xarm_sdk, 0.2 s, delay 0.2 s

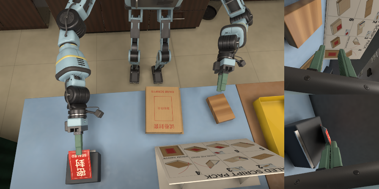R 868 -320 134, 95 6 -29, 29 3 96, 0. L 608 264 120, 92 -19 -35, 34 -7 94, 30. Base. Camera 983 -119 882, -42 4 -91, 2 100 3
right.set_servo_cartesian([868.4, -320.1, 134.3, 107.1, 0.4, 93.8])
right.set_gripper_position(0)
left.set_servo_cartesian([608.1, 263.8, 120.1, 110.3, 0.1, 78.6])
left.set_gripper_position(232)
base.move(0.0, 0.0, 0.0)

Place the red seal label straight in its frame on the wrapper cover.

right.set_servo_cartesian([887.5, -318.5, 173.3, 107.2, 0.4, 93.7])
left.set_servo_cartesian([608.0, 263.8, 120.1, 110.3, 0.1, 78.5])
base.move(-0.1, 0.0, 0.0)
